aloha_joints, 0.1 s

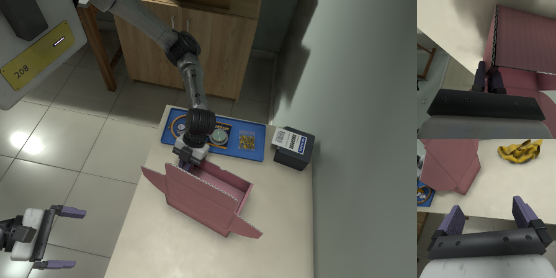R joints -2 91 -38 142 -15 -29 -93, 369 -307 228, 77 39 -50, 45 -89 0, 94. L joints 41 24 -61 95 65 -72 -38, 474 14 84, -3 -50 -87, 100 -6 0, 9. Torso joints 417. Base. Camera 650 -309 856, -17 50 -85, 90 42 7
[0.714, 0.418, -1.066, 1.665, 1.128, -1.264, -0.664, 0.10, -0.032, 1.596, -0.668, 2.483, -0.254, -0.507, -1.622, 1.00, 0.417, 0.000, 0.000, 0.000]

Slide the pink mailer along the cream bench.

[0.701, 0.407, -1.064, 1.684, 1.080, -1.254, -0.582, 0.07, -0.033, 1.599, -0.670, 2.483, -0.259, -0.507, -1.616, 1.00, 0.417, 0.000, 0.000, 0.000]
